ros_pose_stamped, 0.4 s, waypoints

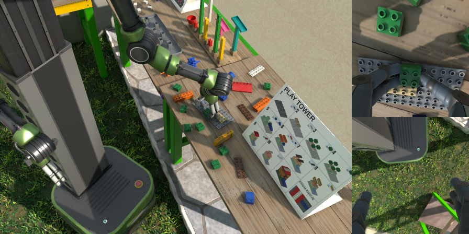R 71 -223 846, 0 0 -100, 100 0 0, 126, tips 0 -75 146, 12 74 147, -12 74 147. L 376 427 786, 5 -1 -100, -96 27 -5, 25, tips 0 20 143, 12 -21 146, -12 -22 144. Base. Camera 823 -417 1942, -37 50 -79, 80 60 0
right_pose: {position: {x: 0.0714, y: -0.2226, z: 0.8461}, orientation: {x: -0.707, y: -0.707, z: -0.001, w: 0.001}}
right_gripper: {position: 0.1261}
right_thumb: {thumb_x: 0.0000, thumb_y: -0.0749, thumb_z: 0.1456}
right_index: {index_x: 0.0115, index_y: 0.0737, index_z: 0.1467}
right_middle: {middle_x: -0.0115, middle_y: 0.0737, middle_z: 0.1467}
left_pose: {position: {x: 0.3761, y: 0.4266, z: 0.7857}, orientation: {x: -0.603, y: 0.797, z: -0.020, w: 0.015}}
left_gripper: {position: 0.0250}
left_thumb: {thumb_x: 0.0000, thumb_y: 0.0204, thumb_z: 0.1426}
left_index: {index_x: 0.0115, index_y: -0.0214, index_z: 0.1457}
left_middle: {middle_x: -0.0115, middle_y: -0.0220, middle_z: 0.1442}
base: {forward: 0.0000, left: 0.0000, turn_left: 0.000}

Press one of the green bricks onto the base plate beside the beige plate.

right_pose: {position: {x: 0.0710, y: -0.2230, z: 0.8459}, orientation: {x: -0.707, y: -0.707, z: -0.001, w: 0.001}}
right_index: {index_x: 0.0115, index_y: 0.0736, index_z: 0.1468}
right_middle: {middle_x: -0.0115, middle_y: 0.0736, middle_z: 0.1467}
left_pose: {position: {x: 0.3713, y: 0.4234, z: 0.7644}, orientation: {x: -0.604, y: 0.797, z: -0.020, w: 0.006}}
left_gripper: {position: 0.0103}
left_thumb: {thumb_x: 0.0000, thumb_y: -0.0062, thumb_z: 0.1304}
left_index: {index_x: 0.0115, index_y: 0.0019, index_z: 0.1367}
left_middle: {middle_x: -0.0115, middle_y: 0.0005, middle_z: 0.1369}
base: {forward: 0.0000, left: 0.0001, turn_left: 0.000}
